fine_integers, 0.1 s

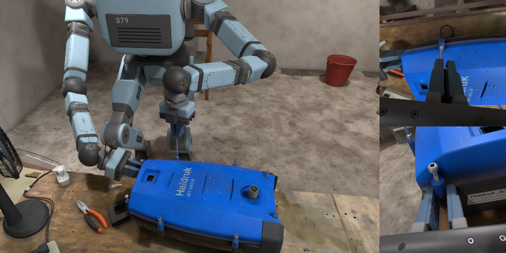R 708 126 101, 6 96 -27, 100 -6 0, 15. L 657 252 239, 0 0 -100, 31 95 0, 3. Camera 1342 374 742, -81 -10 -57, -12 99 -1
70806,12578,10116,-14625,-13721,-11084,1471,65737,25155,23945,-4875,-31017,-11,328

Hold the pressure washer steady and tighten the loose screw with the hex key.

70805,12572,10116,-14618,-13737,-11103,0,66042,25642,23845,-11744,-29122,-16,0
